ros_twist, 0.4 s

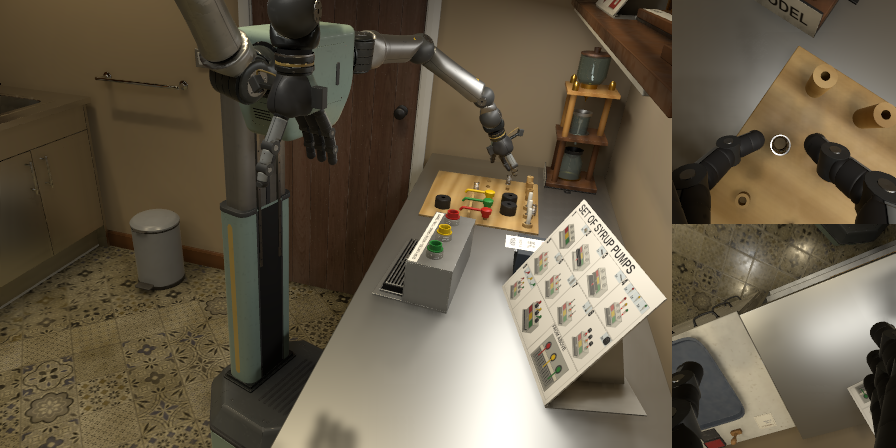R 449 -498 1321, 0 0 -100, 0 100 0, 126, tips 0 -75 145, 23 74 147, 0 74 147, -23 74 147. L 423 812 929, 35 36 -87, 72 -69 0, 31, tips 0 25 145, 23 -101 130, 0 -23 146, -23 -103 129. Base. Camera 974 -1141 1626, -51 74 -44, 82 58 3

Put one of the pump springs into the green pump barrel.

right_twist: {linear: {x: 0.001, y: 0.000, z: 0.000}, angular: {x: 0.00, y: 0.00, z: 0.00}}
right_gripper: {position: 0.126}
right_thumb: {thumb_x: 0.000, thumb_y: 0.000, thumb_z: 0.000}
right_index: {index_x: 0.000, index_y: 0.000, index_z: 0.000}
right_middle: {middle_x: 0.000, middle_y: 0.000, middle_z: 0.000}
right_ring: {ring_x: 0.000, ring_y: 0.000, ring_z: 0.000}
left_twist: {linear: {x: 0.002, y: -0.004, z: 0.000}, angular: {x: 0.00, y: 0.00, z: 0.00}}
left_gripper: {position: 0.031}
left_thumb: {thumb_x: 0.000, thumb_y: 0.000, thumb_z: 0.000}
left_index: {index_x: 0.000, index_y: -0.003, index_z: -0.002}
left_middle: {middle_x: 0.000, middle_y: 0.000, middle_z: 0.000}
left_ring: {ring_x: 0.000, ring_y: 0.000, ring_z: 0.000}
cmd_vel: {linear: {x: 0.000, y: 0.000}, angular: {z: 0.000}}
